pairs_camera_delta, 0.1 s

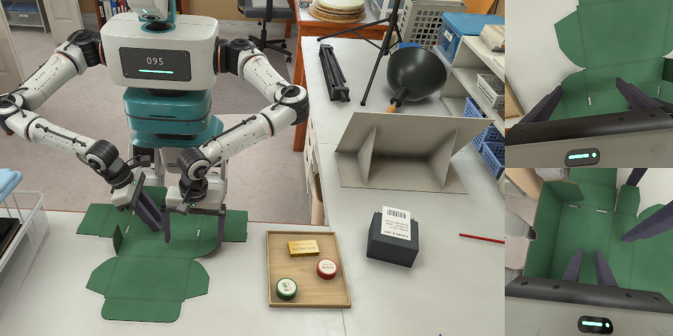R -274 155 1158, 39 73 56, -2 62 -79, 29. L -158 192 1086, -9 78 62, -100 -9 -4, 127. Base. Camera 871, 4 -78 -62

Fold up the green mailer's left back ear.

R: position x=+0 y=+7 z=+8 rotation rx=+0.3 ry=-0.2 rz=+0.2 grip=-1 | L: position x=-15 y=-16 z=-13 rotation rx=+0.2 ry=-2.7 rz=+4.2 grip=-15 | base forward=+0 left=+0 turn_left=+0.0
